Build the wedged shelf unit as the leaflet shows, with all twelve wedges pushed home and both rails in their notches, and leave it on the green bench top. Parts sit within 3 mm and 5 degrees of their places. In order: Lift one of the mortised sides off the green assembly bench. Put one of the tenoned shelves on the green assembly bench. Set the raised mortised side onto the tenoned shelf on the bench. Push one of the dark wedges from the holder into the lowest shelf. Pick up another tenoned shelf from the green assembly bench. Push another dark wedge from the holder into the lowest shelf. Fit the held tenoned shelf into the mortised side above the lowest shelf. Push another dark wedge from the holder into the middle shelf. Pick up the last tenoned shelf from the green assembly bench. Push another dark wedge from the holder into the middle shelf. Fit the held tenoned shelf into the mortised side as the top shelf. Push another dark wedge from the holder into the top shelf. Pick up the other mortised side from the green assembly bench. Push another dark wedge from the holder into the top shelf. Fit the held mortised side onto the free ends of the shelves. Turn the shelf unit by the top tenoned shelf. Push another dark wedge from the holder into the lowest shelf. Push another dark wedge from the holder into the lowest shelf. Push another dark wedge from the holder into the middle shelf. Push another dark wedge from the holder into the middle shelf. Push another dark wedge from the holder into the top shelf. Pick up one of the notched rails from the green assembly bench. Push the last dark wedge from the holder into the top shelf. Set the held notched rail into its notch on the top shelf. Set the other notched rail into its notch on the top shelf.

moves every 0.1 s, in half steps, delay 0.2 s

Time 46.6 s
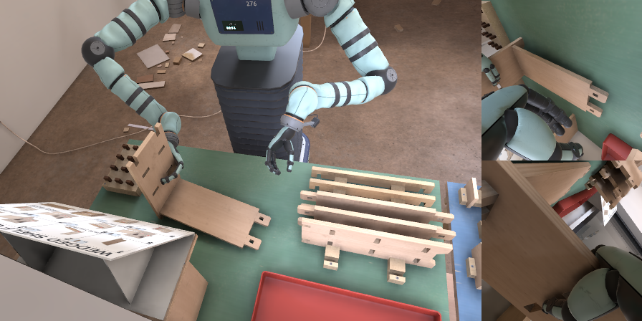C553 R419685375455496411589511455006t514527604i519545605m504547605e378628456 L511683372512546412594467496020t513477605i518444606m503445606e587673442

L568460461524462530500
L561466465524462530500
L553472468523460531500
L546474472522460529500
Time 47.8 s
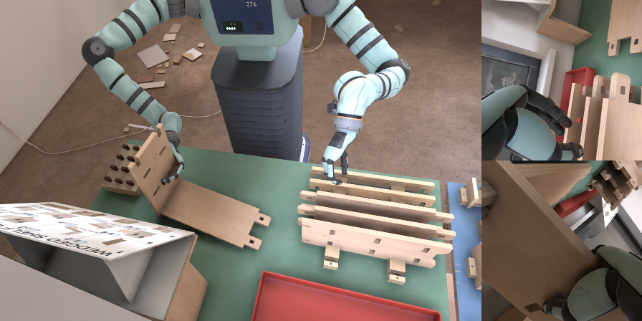C553 R419685375455497411589511455006t514527604i519545605m504547605e378628456 L541670357521593471565509575020t513477605i518444606m503445606e590665435

L518496495523458527500
L517498498522462525500e490496489
L513498498519470520500
L507498501512480514500
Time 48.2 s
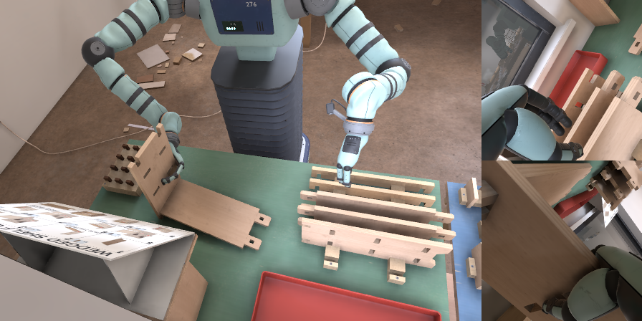C553 R419685375455497411589511455006t514527604i519545605m504547605e378628456 L545671356506600493538504593020t513477605i518444606m503445606e589663433

L504498503505490506500
L501498502503496501500
L500496500500498500500
hold
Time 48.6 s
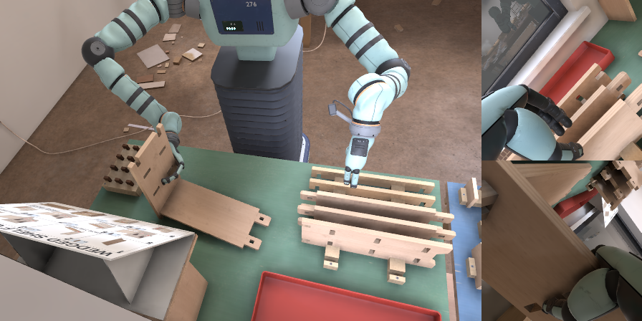C553 R419685375455497411589511455006t514527604i519545605m504547605e378628456 L546671356500600500528500596020t513477605i518444606m503445606e589662432

hold
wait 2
L497496504
hold
hold
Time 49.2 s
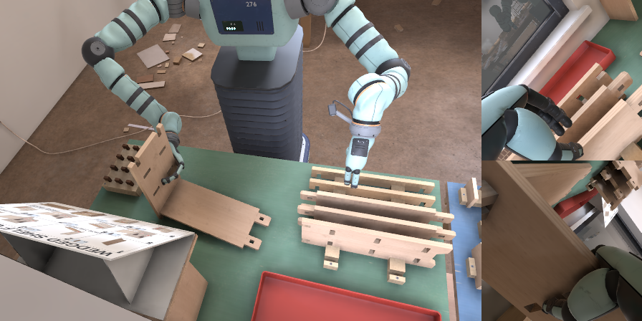C553 R419685375455497411589511455006t514527604i519545605m504547605e378628456 L546671356500600499528501596020t513477605i518444606m503445606e589662432

hold
Rt504514495i498491496m500496498
Rt500501500i500499500m500499500
R499502503t500499500i500501500m500501500
Rt501499500i500502500m500502500
R499500503t501499500i500502500m500503500
Rt501498500i500503500m500503500
Rt500493500i500510500m500509500
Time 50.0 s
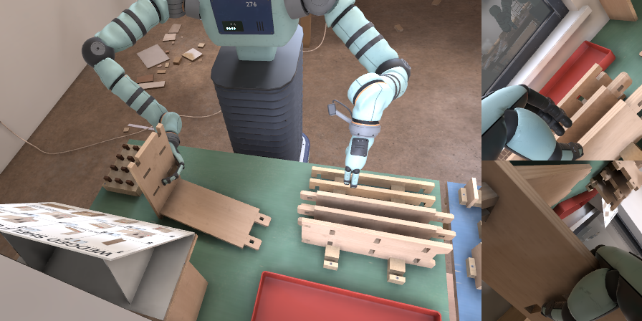C553 R419685375455497411589511455011t513524605i520547605m504549605e378628456 L546671356500600499528501596020t513477605i518444606m503445606e589662432

Rt499492500i499510500
Rm500506500
Rt499496499i499503500
Ri499501500
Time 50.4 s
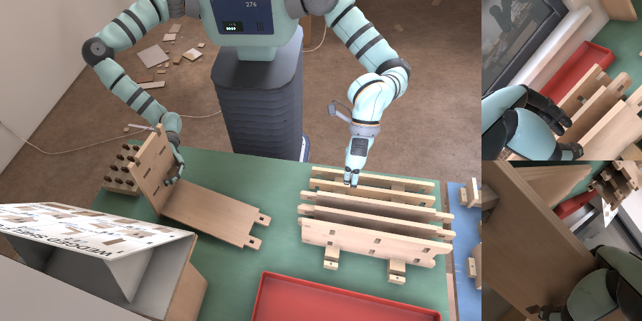C553 R419685375455497411589511455026t513518605i519557605m504557605e378628456 L546671356500600499528501596020t513477605i518444606m503445606e589662432

hold
Rt500502501
Rt500503501
hold
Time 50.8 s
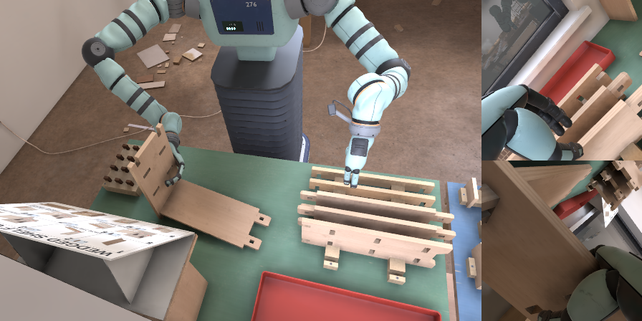C553 R419685375455497411589511455030t512515604i518558606m504558605e378628456 L546671356500600499528501596020t513477605i518444606m503445606e589662432

Rt500502500
R507498514t500502500
R518498536e500500500
R526498556
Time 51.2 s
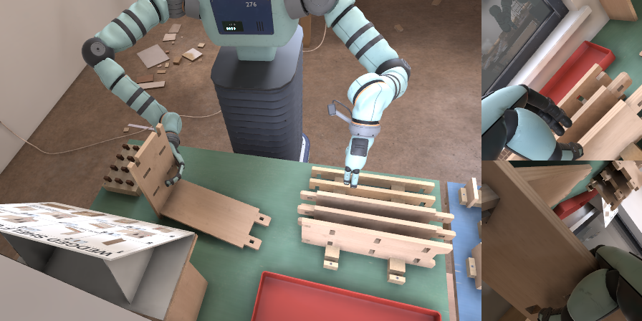C553 R420685376455497411589511455028t513518605i518558605m504558605e378629456 L546671356500600499528501596020t513477605i518444606m503445606e589662432

R534500572
R540500578502504499500t500502500i500499500m500499500
R541498576504512495500t501508498i500495499m500497499e499536507
R536498562507524487500t500503500i500497500m500498500e509546500
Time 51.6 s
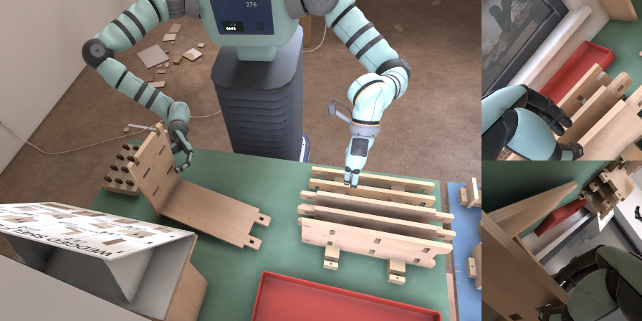C553 R427686390454498411588511454026t513520605i518558605m504558605e376632459 L546671356500600499528501596020t513477605i518444606m503445606e589662432

R529496544512536480500t500505499i500496499m500498499
R522496529516542474500t501512497i499492498m500496499
R516496523516542469500t500499500i500501500m500499500
R512494519515540468500m500501501
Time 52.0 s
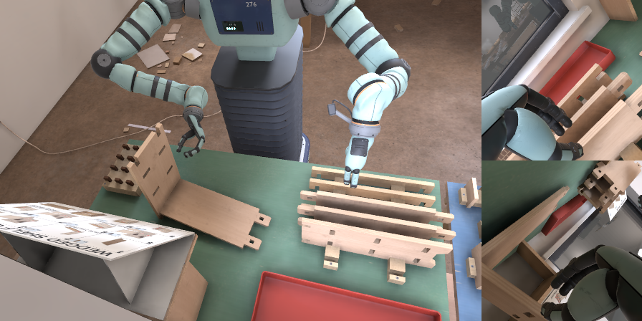C553 R433686401435514426576505435014t513527603i518552604m504555604e378644460 L546671356500600499528501596020t513477605i518444606m503445606e589662432

R507494514514540466500t499493502
R502496513513538464500e529560512
R496496509512536462500e523550515
R490496507511534461500e519546520
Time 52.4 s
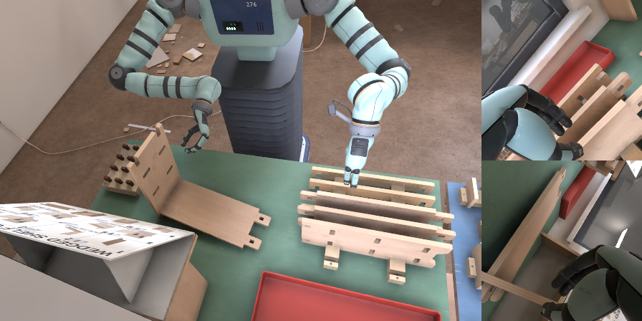C553 R434686405423541451553497415020t513523604i518555605m504556605e384659463 L546671356500600499528501596020t513477605i518444606m503445606e589662432

R483496506510534459500e514540522
R476496506508534458500e507532523
R470496506508532458500
R463498510510530457500
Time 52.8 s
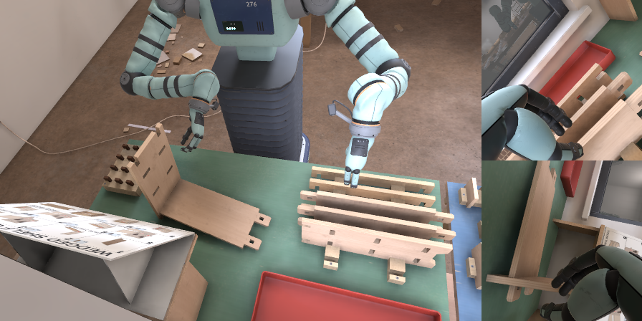C553 R431687407431568475527493404020t513523605i518555605m504556605e387668468 L546671356500600499528501596020t513477605i518444606m503445606e589662432

R457498513509528455500
R452500516506526454500e468500539
R448502517506526454500e460492545
R443502520507526452500e457492556
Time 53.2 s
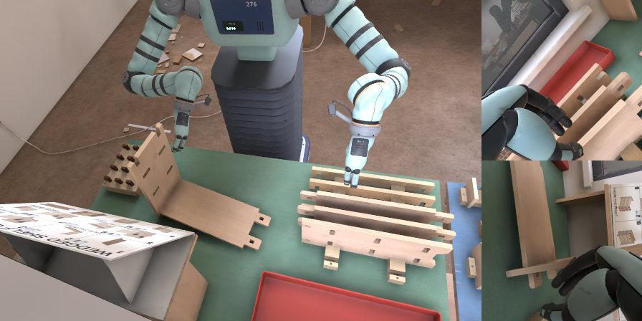C553 R422688409455589494503495400020t513523605i518555605m504556605e383671476 L546671356500600499528501596020t513477605i518444606m503445606e589662432

R437504525504524451500
R434508529504520451500
R433510532501518450500
R433512536499516449500
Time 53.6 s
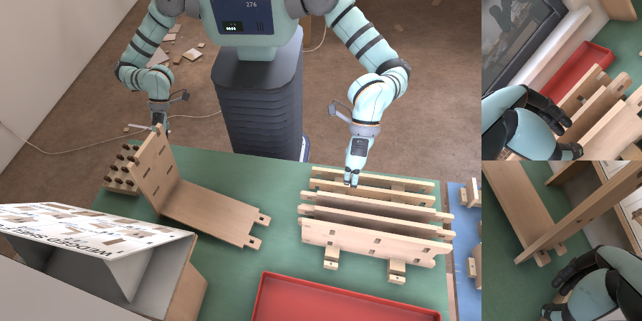C553 R410690414491600504485502401020t513523605i518555605m504556605e373669491 L546671356500600499528501596020t513477605i518444606m503445606e589662432

R433512541496514448500e487504607
R436516542492512448500e504514606
R440520542487510448500e517520599
R448522540484508450500e528528587
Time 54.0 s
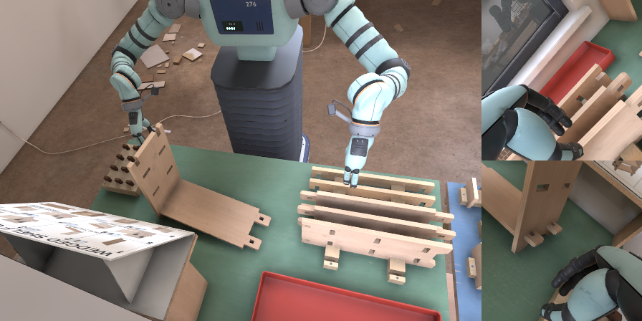C553 R397693422531595500477508403020t513523605i518555605m504556605e369669514 L545670356500600499528501596020t513477605i518444606m503445606e589662432

R455524539477506451500e540534574
R465522533477504460500e541534553
R478516523484502472500e533528530
R491510513489502483500
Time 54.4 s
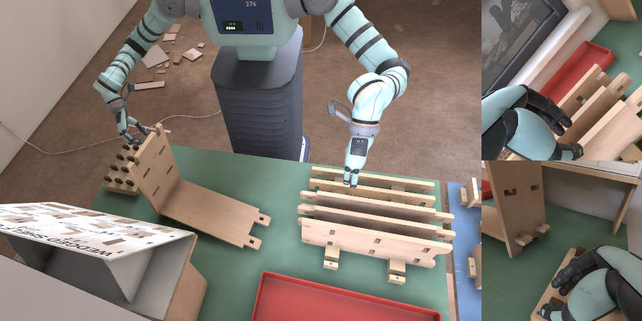C553 R387697430562577485474503403020t513523605i518555605m504556605e376675531 L545670356500600499528501596020t513477605i518444606m503445606e589662432

R498502505494502492500
R502500504498500496500
hold
hold
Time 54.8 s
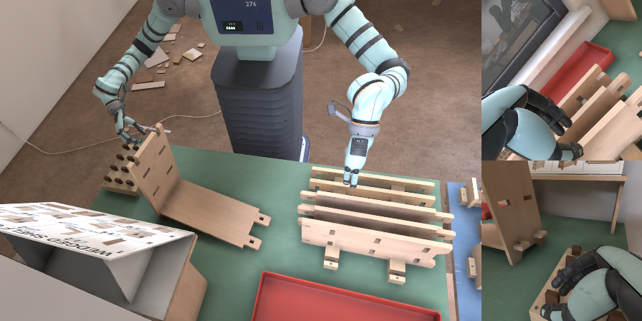C553 R386699431568571481473500404020t513523605i518555605m504556605e379678533 L545671356500600499528501596020t513477605i518444606m503445606e588662432

R501498502
hold
R503502492
R507508474
R507518465
R506526472
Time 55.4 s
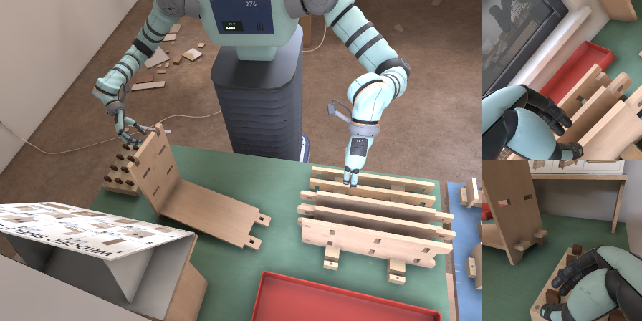C553 R386700430568571481473500404020t513523605i518555605m504556605e379679530 L545670356500600499528501596020t513477605i518444606m503445606e588662432

R503528485t500506500i500496500m500495500
R502528495
R500520500t500506500i500496500m500495500
R501508502t500505500i500496500m500495500
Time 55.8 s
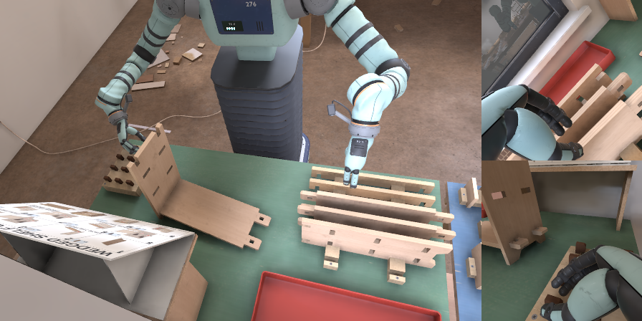C553 R387706424568570481474500404015t513525605i518554605m504553606e381682526 L545671356500600499528500596020t513477605i518444606m503445606e589662432

Ri500496500
Rt500503499i500499500m500499500
R499498503t501512496i499495498m500497498
Rt502519492i499490496m500495497
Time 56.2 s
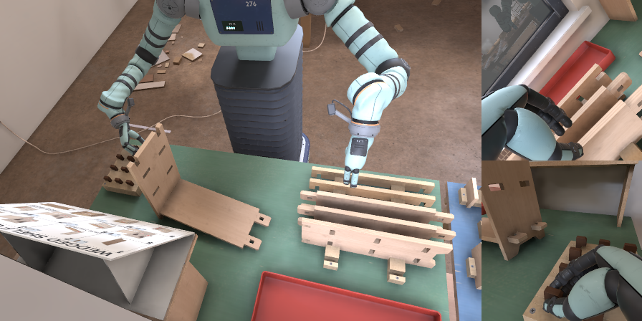C553 R387708424568571481473500404007t513530605i518549605m504549606e382683526 L545671356500600499528501596020t513477605i518444606m503445606e588662432

Rt502517493i499491496m500495497
R501486502t501517493i500490496m500493497
R500466500t501518493i500489496
R503452492499502503500t502519492i500488495m501492497
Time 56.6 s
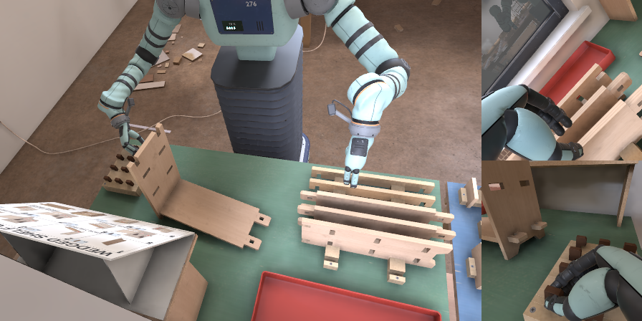C553 R387708424568571481473500404004t513532604i517548605m503549605e382682526 L546671356500600499528501596020t513477605i518444606m503445606e588662432

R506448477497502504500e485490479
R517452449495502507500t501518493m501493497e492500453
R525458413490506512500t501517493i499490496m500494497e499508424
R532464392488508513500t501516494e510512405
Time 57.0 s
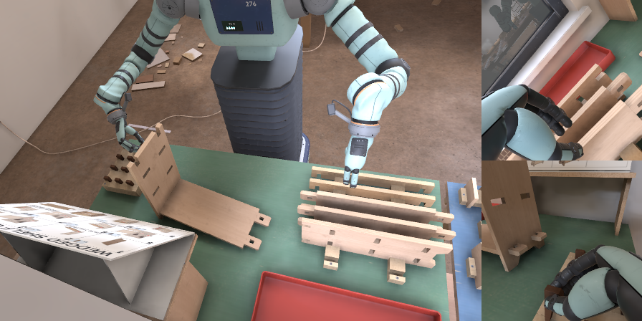C553 R388699420566572479472498404003t513532604i518548605m504548605e378680521 L545670356500600499528501596020t513477605i518444606m503445606e588662432

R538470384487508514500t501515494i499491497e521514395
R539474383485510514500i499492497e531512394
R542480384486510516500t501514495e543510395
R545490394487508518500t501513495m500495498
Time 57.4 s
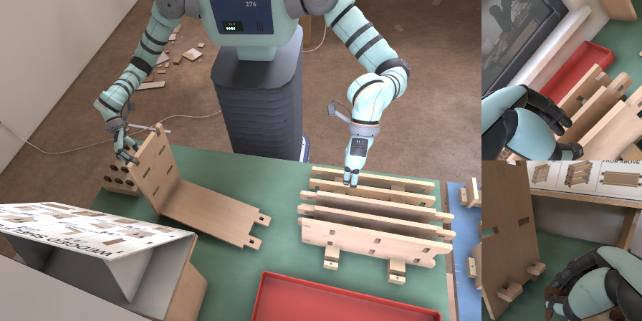C553 R395692396558576470468487406004t513532604i518548605m504548605e382682499 L545671356500600499528500596020t513477605i518444606m503445606e589662432

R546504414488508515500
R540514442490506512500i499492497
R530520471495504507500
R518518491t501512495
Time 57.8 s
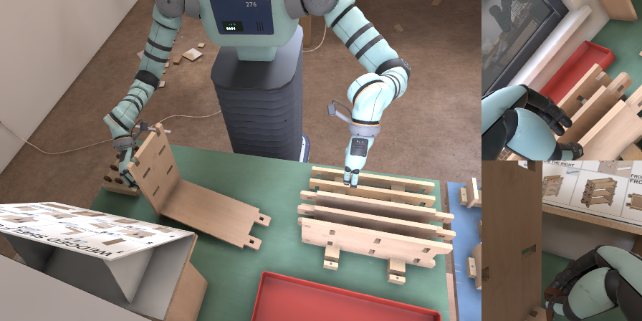C553 R405692374548578460465475410004t513532604i518548605m503548605e392684483 L546671356500600499528500596020t513477605i518444606m503445606e589662432

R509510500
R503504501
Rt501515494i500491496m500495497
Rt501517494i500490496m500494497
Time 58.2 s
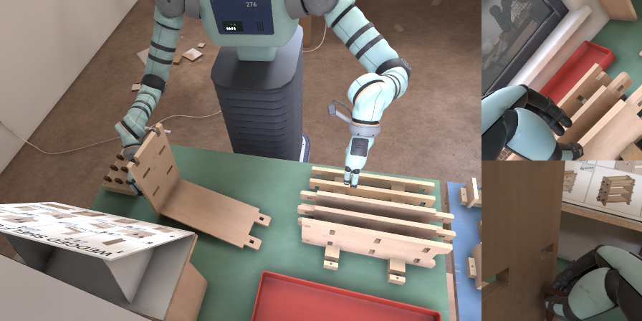C553 R408695371546579459465473410004t513531604i517548605m503548605e395685482 L546671356500600499528501596020t513477605i518444606m503445606e589662432

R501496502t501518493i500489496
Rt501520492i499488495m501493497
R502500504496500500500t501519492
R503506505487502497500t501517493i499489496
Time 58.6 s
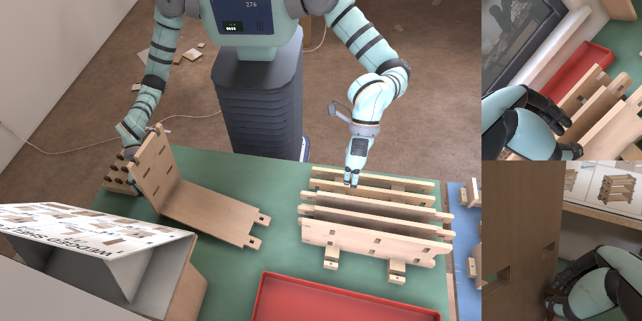C553 R408695371545579458465473410004t513532604i518548605m503548605e395685482 L546671356500600499528501596020t513477605i518444606m503445606e589662432

R503508505486502498500
R500506504t501515494i499490496m500494497
R500502504503500496500i499491496
R499498503516502492500t501514495
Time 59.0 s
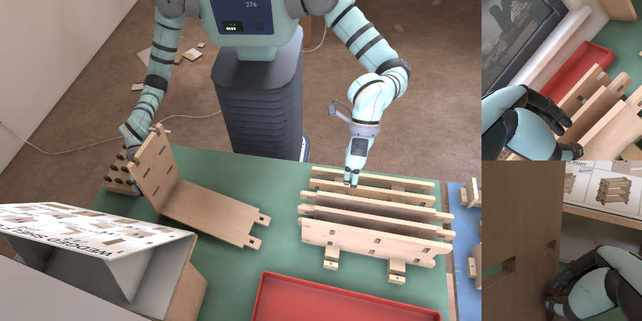C553 R409697371546575452464467413004t513532604i518548605m504548605e397687485 L546671356500600499528501596020t513477605i518444606m503445606e589662432

R498496501524504490500i499492497
R500496500528506488500
R497496499524506490500t502515494
R496498497518504491500i500492497
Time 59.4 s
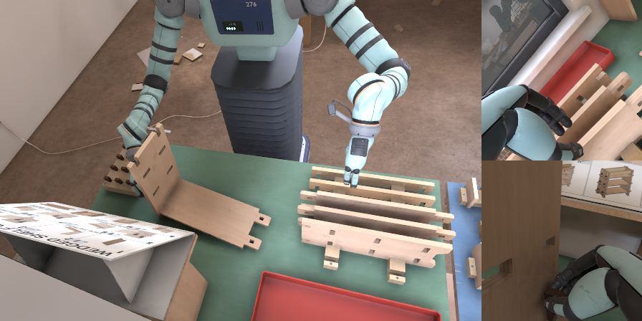C553 R409697372549578461460481410004t512531604i517548605m503548605e396685481 L546671356500600499528501596020t513477605i518444606m503445606e589662432

R495500496511502495500
R495502494
R495500496
hold
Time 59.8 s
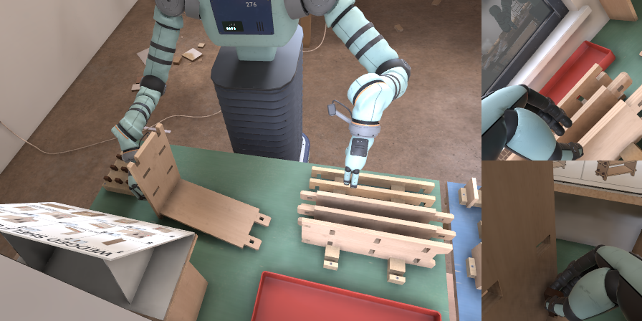C553 R408698371553579469457494410004t512531604i518548605m503548605e396683477 L546671356500600499528501596020t513477605i518444606m503445606e589662432

hold
R498508501
R496522500
R494526501
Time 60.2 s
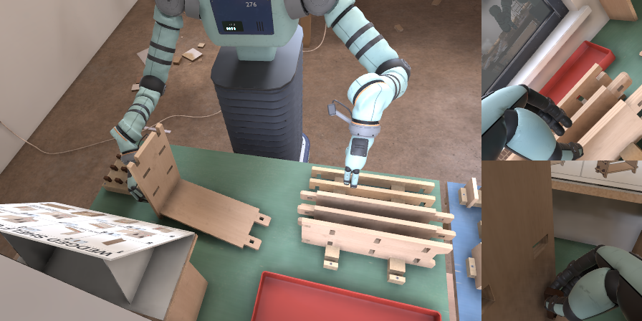C553 R408699370553579469457494410004t512531604i518548605m503548605e396683477 L546671356500600499528501596020t513477605i518444606m503445606e589662432

R495524503
R495522503t502516494i499491496
R496520502t501512496i500493497m500496498
R497516504503500501500t500504499i500498499m500499500
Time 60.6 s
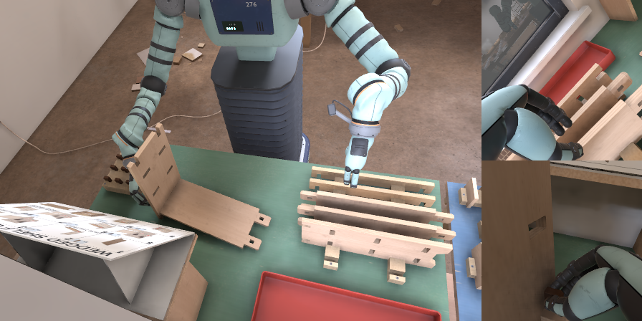C553 R407704370553579469457494410004t513531604i518548605m503548605e396683478 L546671356500600499528501596020t513477605i518444606m503445606e589662432

R499514503t499500500i500501500m500501501
R498510501t500499500i500501500m499502501
R500506500t500499499i500502500m499503501
R501504502t500499499i500504500m499504501
